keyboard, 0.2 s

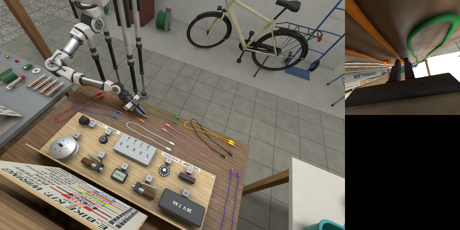R -108 841 562, 71 57 -41, 49 1 87, 11. Base. Camera 1658, 7 83 56, 100 -9 0

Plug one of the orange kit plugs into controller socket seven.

> d1 r23 s7 i1 q4 j3 x11
